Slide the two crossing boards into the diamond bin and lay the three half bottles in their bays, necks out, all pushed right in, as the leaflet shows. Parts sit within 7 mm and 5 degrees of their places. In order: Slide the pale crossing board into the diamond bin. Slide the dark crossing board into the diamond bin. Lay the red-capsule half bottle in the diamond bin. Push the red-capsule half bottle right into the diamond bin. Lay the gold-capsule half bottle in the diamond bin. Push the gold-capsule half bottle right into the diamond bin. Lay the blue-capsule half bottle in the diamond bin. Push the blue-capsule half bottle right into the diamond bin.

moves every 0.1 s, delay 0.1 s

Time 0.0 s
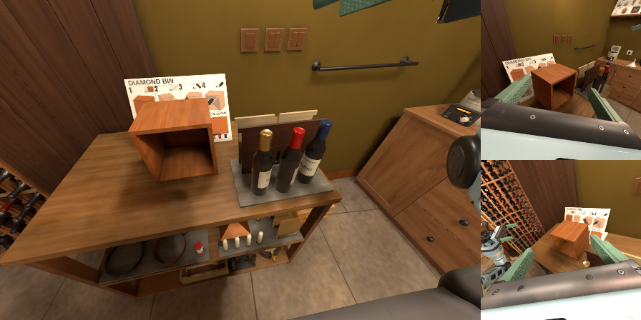C542 R522501308421531553557505582110e606547294 L404530292555512583581518444110e377597223

hold
R500497499 L500497500e497496495
R500491499e504489496 L500491499e493488487
R500483498501500500500e507481493 L500483498501500500500e491478482
R501476497e506475492 L500475498e490471482
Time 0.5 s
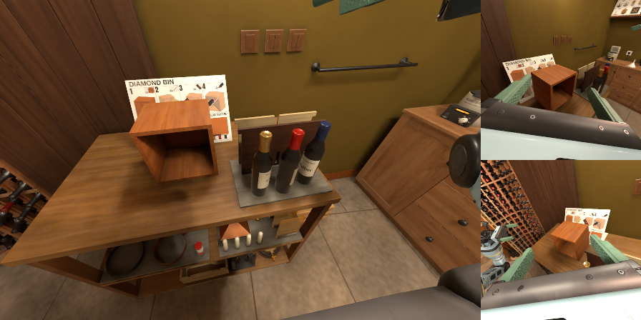C543 R522500308421531553557505582110e606548294 L404529292555512583581518444110e375597222

R501471497501500500500e504471493 L500470499e490466484
R500472499e504472492 L500472499501500500500e493467487
R500476499e504476492 L500477499e497473489
R500479499500500500500e504479492 L500479499e499476490
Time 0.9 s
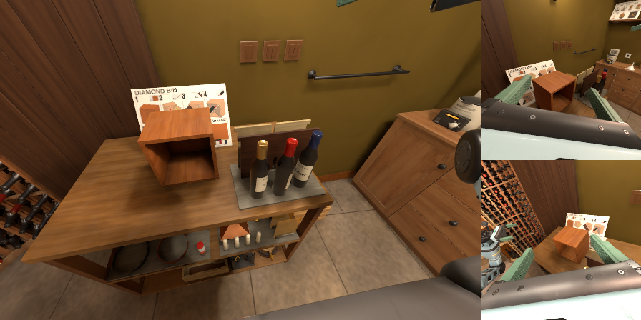C542 R522499311421530554557504582110e607546295 L403528296555511583581519444110e370593219

R500479499e504479490 L500479499e500475491
R500478499e504478489 L501478499e500474490
R501479499e504479488 L500479500e500473488
R500480500e504479486 L500480500e499472487
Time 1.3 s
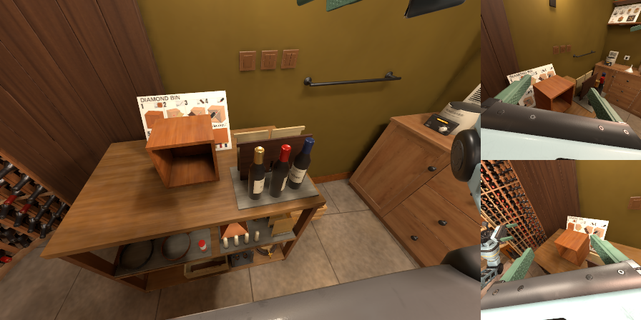C542 R521500317421530554557504582110e608547298 L402529302555510583581519444110e369593222

R500482502e504481485 L500482501e499473486
R500488504499500500500e505485484 L500488502499500500500e501476485
R499497506e505492485 L499497504498500500500e501482484
R499503506498500500500 L499504504e500491489
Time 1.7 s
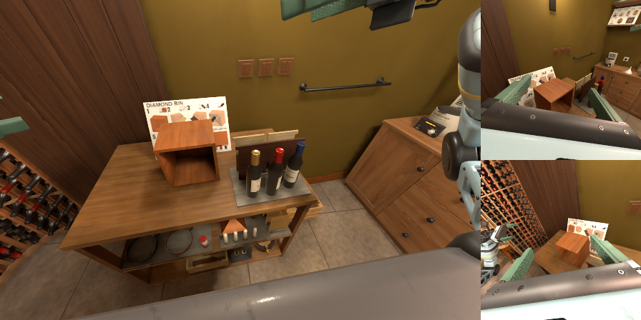C542 R519504328421530553557504582110e608550301 L400533312555511583581519444110e367592225

R499505504
hold
hold
hold
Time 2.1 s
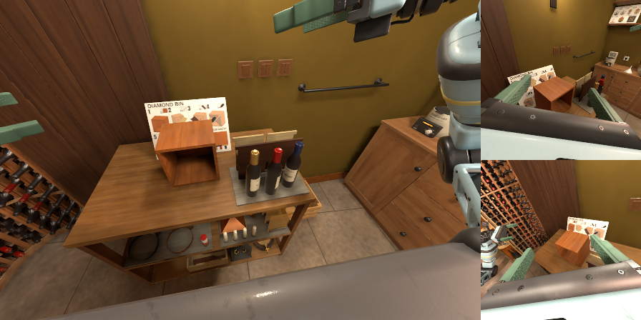C543 R519507331421531553557506582110e608551301 L400536315555512583581518444110e367592224

B503498502
L500499500 B513493507
B526486513
B534482517
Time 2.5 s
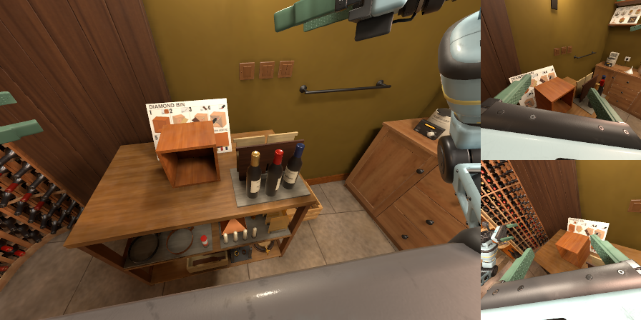C542 R519506330421531553557505582110e609551301 L400536315555511583581518444110e367592225

L502501507499500500500 B532483516
B520489510
hold
R497495489 L497497490
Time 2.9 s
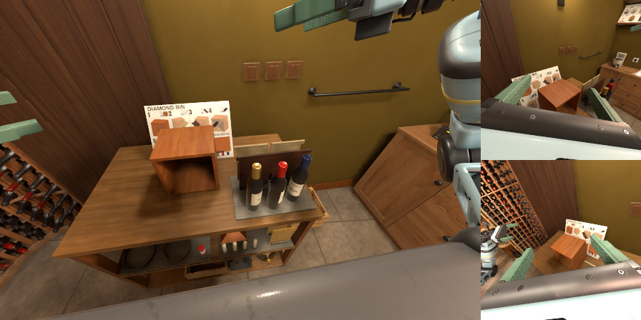C543 R519507331421531552557507582110e607550298 L400536315555513582581517443110e366591222

hold
hold
hold
hold
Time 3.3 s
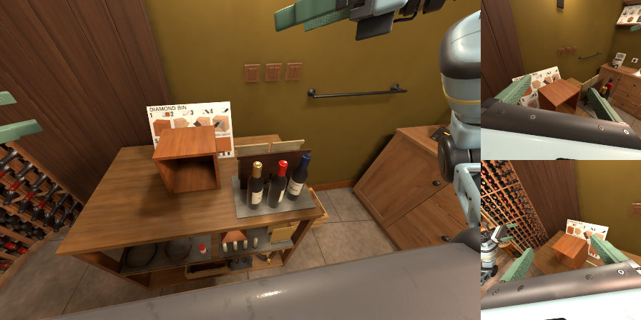C542 R519506330421531553557506582110e609551301 L400536315555512583581518444110e367591225

hold
hold
hold
hold
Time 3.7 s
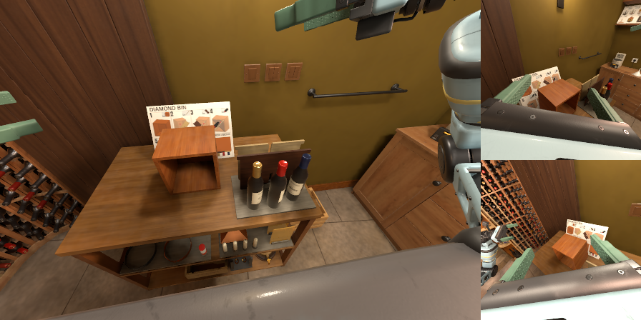C542 R519506330421531553557506582110e608550301 L400536315555512583581518444110e367591224

R498512511502499506460
R496525521504498511460
R497535528505497515460
R497537530506496519460
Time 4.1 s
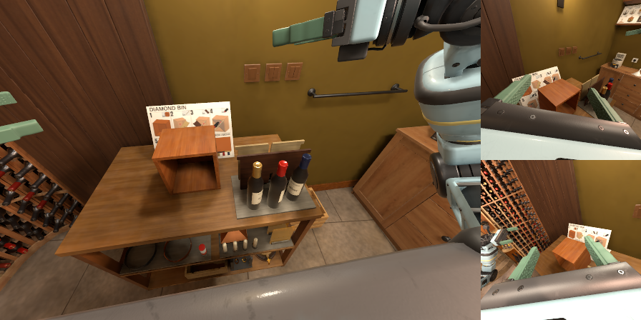C542 R518513336417521552555509583081e610559299 L400536315555512583581518444110e367591224

R498541530505496521462
R500541527505497522500
R503542525504498524500
R505542523502499526500
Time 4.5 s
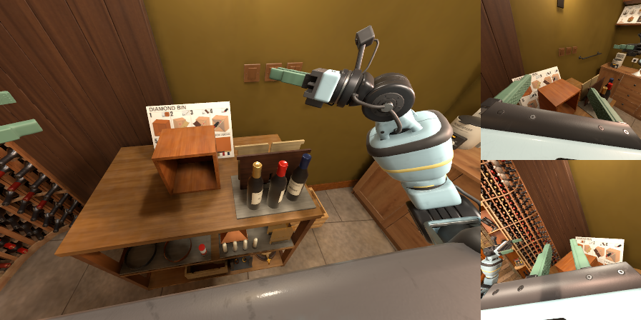C542 R517531348413490548546518587036e610585289 L400536315555512583581518444110e367591224

R508538520498501528500
R511532517495502529500
R513527515492503528500
R515522514490503528500
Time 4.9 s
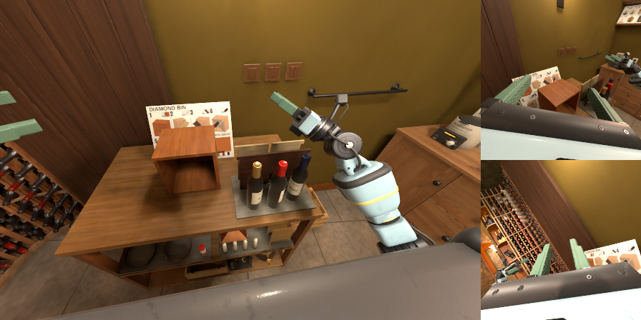C542 R520545355422462550536537586036e599609275 L400536315555512583581518444110e367591224

R516516513488502527500
R516513514486502525500
R516511516484502524500
R515511518481501523500
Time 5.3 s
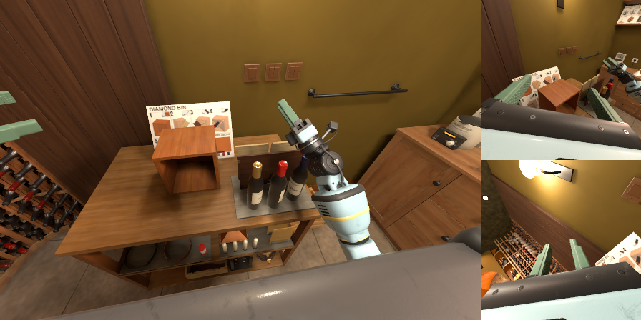C542 R528553362446444563518566573036e581622266 L400536315555512583581518444110e367591224

R512513521480501520500
R510514523479501517500
R507517523476501513500
R504519523474501510500
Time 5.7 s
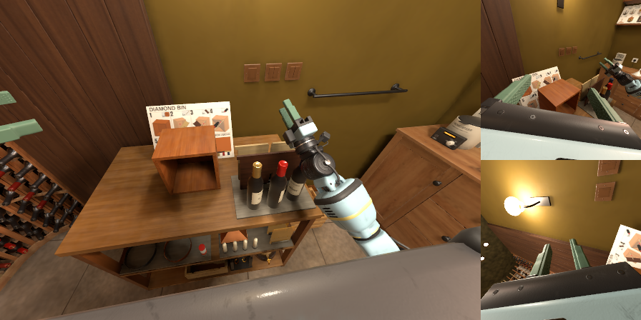C542 R532558370461451578499585553036e593616269 L400536315555512583581518444110e367591224

R500520521472501506500
R496519519470500504500
R494518516470499502500
R493519513470498500500
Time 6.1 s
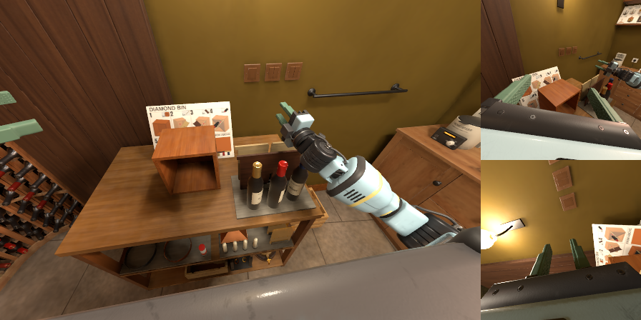C542 R532568380466487593489599509036e608597281 L400536315555512583581518444110e367591224

R493518510470497499500
R493517508470497499500
R492518506470496500500
R492518505470495499500
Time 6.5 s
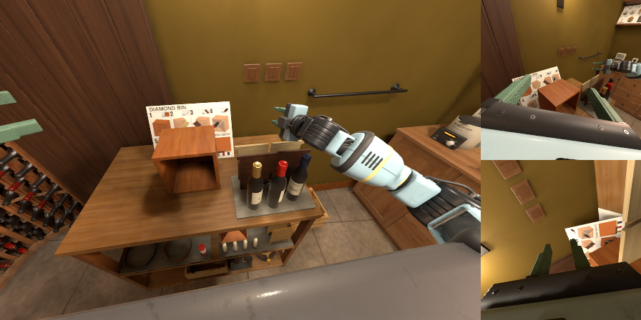C542 R530575384464523590490595472036e611581291 L400536315555512583581518444110e367591224

R493517503470495499500
R494516501470494499500
R495516499470493500500
R497515497471493500500
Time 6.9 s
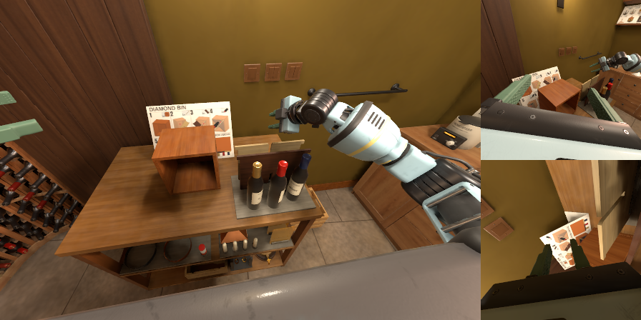C542 R527582386459559569495574433036e606570299 L400536315555512583581518444110e367591224

R498515496471492500500
R498514495471492500500
R499514492472492500500
R501513490472492501500
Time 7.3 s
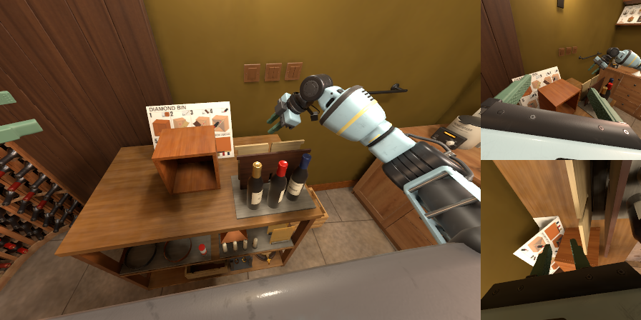C542 R527588384453582533504539408036e596564306 L400536315555512583581518444110e367591224

R502511490475493501500
R501508491480494501500
R501506494488496500500
hold
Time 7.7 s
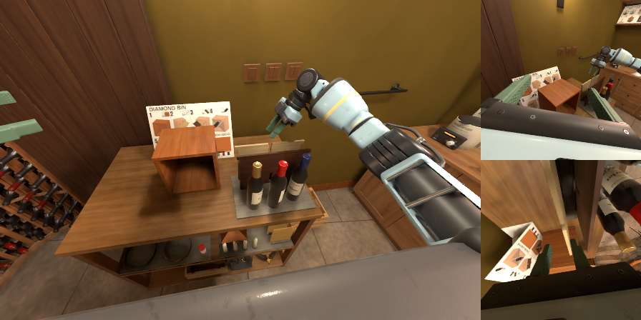C542 R527593380450587496515504401036e582560312 L400536315555512583581518444110e367591224

R501501499499500499500
R501500500
hold
hold
R495509498
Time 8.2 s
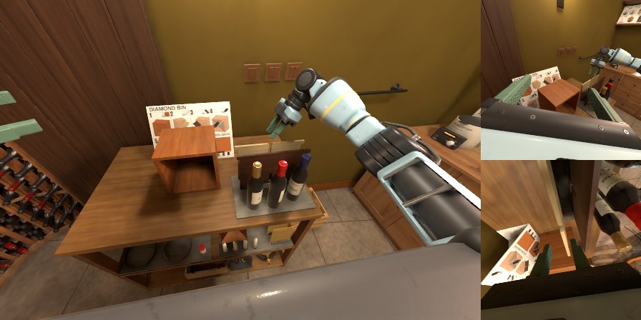C542 R527593379451587492516500401036e580559312 L400536315555512583581518444110e367591224

R491517496
R489522495
R489520496500500501500
R489520497
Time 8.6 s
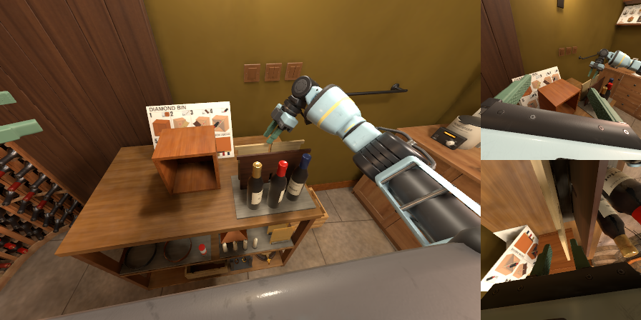C542 R525598378451587492516500401036e580563312 L400536315555512583581518444110e367591224

R490518499
R491516499
R492513499
R495508499
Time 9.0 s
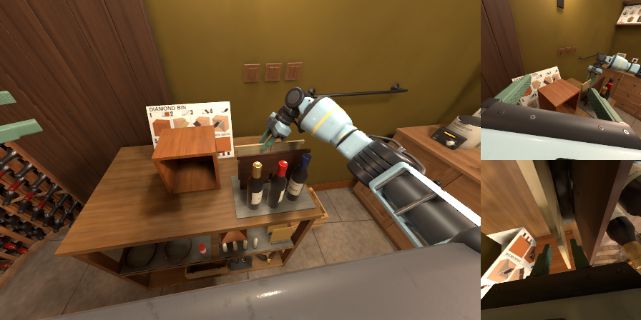C542 R520606377450586492516500401036e578567311 L400536315555512583581518444110e367591224

R498504499
hold
hold
hold
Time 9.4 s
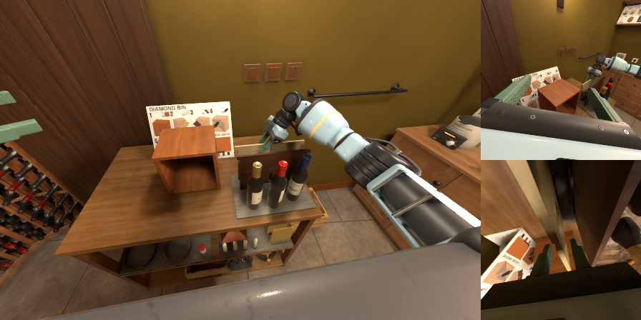C542 R518609376450586492516500401036e577568311 L400536315555512583581518444110e367591224

R500501500500500500464
R499501500
hold
hold
hold
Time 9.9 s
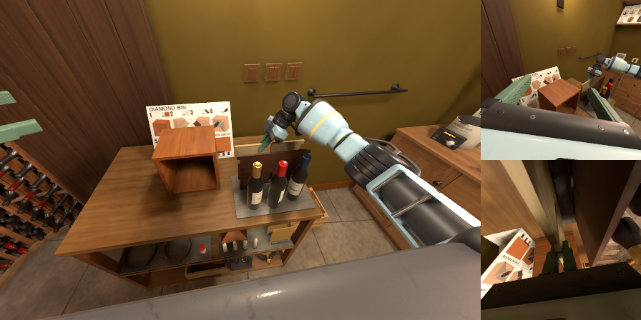C542 R518610376450586491516500401009e577569311 L400536315555512583581518444110e367591224

R500498501
R500486500
R499470500501500500500
R499457499502500499500
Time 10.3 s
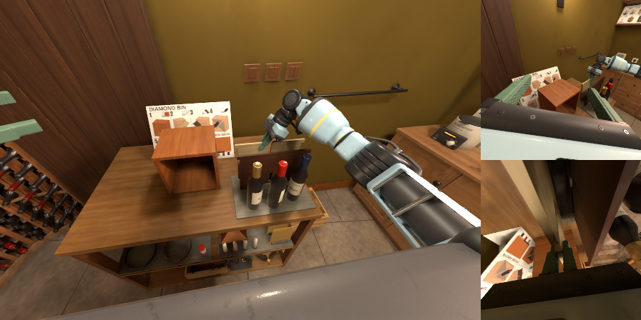C543 R518606376450586491516499401009e577568311 L400536314555512583581518444110e367591224

R498452497503499499500
R496450493505498499500e508478502
R492450488508497498500
R488452482511496497500
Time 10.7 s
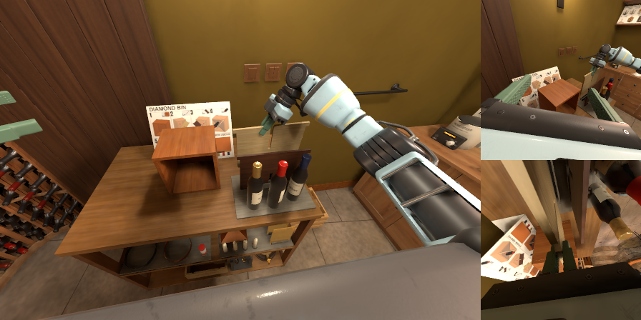C543 R517586374452588496518505402009e579560312 L400536315555512583581518444110e367591224

R485456477514495496500
R483462473516494496500
R482468470516494496500
R481475467516494495500
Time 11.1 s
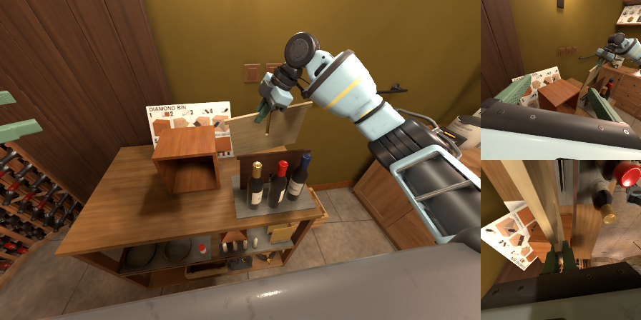C542 R511570366456590509525522406009e584554312 L400536315555512583581518444110e367591224

R481481464516493495500
R481487460516493495500e506493499
R480492457516493495500e503493499
R478499455516492495500
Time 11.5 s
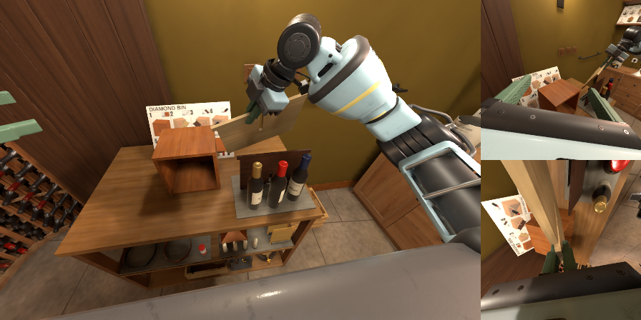C543 R502561348461587529537544418009e587551311 L400536314555512583581518444110e367591224

R476505455515492495500
R475513457514492496500
R473518460515492496500
R473524464515492496500
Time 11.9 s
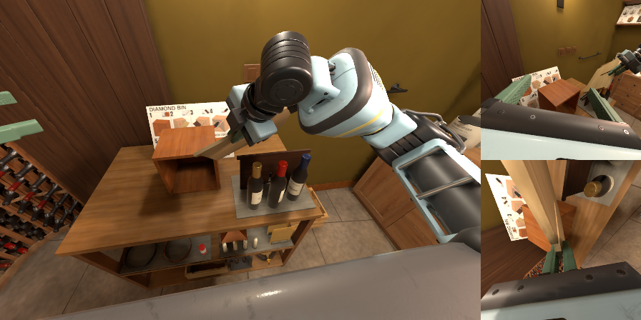C542 R492564329462581544548558435009e584550312 L400536315555512583581518444110e367591224

R472528468514492497500
R472533471513492497500
R473536474513493497500
R474538477513494497500
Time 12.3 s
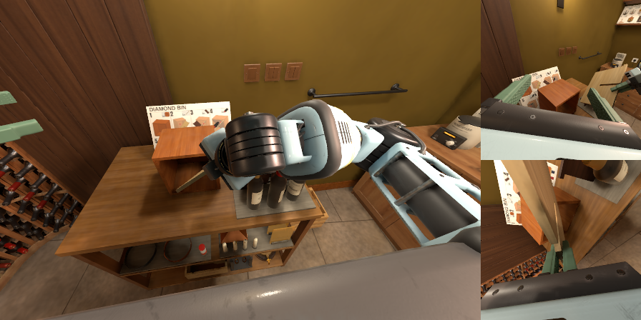C542 R480577316460573556558567454009e572555314 L400536315555512583581518444110e367591224

R474539479513494498500
R475541482513494498500
R476543484513495497500
R476544487513495497500
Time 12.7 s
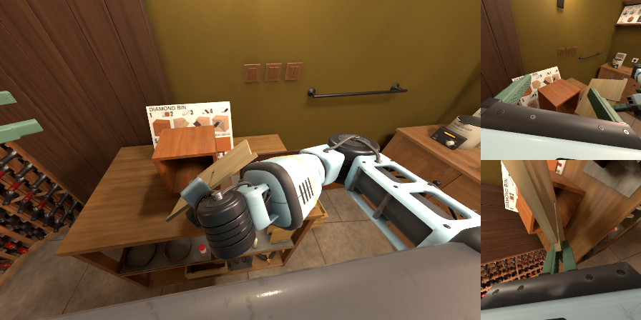C542 R469595307457562565563573473009e559563314 L400536315555512583581518444110e367591224

R476544489513495497500e468518492
R476544492513496497500e469518490
R476544495513496498500e469520488
R476545499514496498500e471521486
